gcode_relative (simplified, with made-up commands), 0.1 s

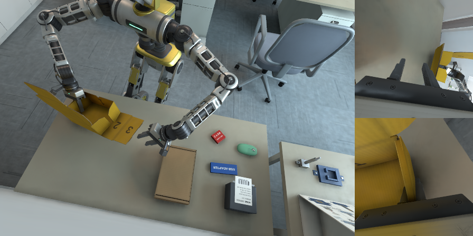R 505 -123 22, 34 34 -88, 0 -93 -36, 9. L 502 291 121, 34 -67 -66, 0 -70 71, 45. Base. Camera 727 512 916, -45 -16 -88, -49 87 9

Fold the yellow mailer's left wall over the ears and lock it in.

T1 G91 G1 X0.0 Y0.0 Z0.0 A0.0 B0.0 C0.0 S0.0
T2 G91 G1 X0.3 Y-13.6 Z-4.9
